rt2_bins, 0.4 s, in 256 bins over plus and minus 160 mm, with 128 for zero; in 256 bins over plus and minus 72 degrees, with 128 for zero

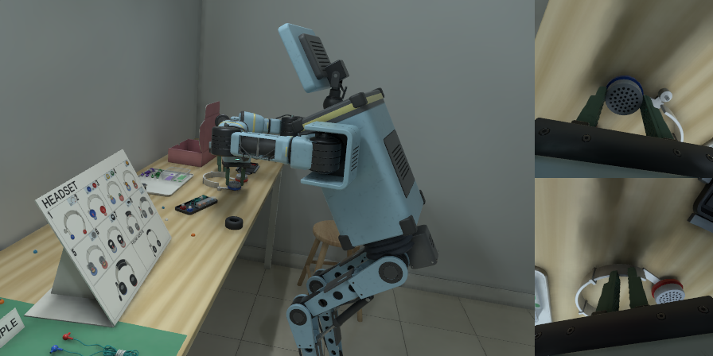R 640 -152 38, -17 17 -97, -66 -75 -2, 13. L 513 -41 31, 0 0 -100, 78 63 0, 50. Base. Camera -253 1421 586, 37 -88 -30, -90 -42 10

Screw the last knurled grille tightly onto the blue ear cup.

0 128 128 128 128 128 128 223 128 128 131 127 128 123 161 128 128 128
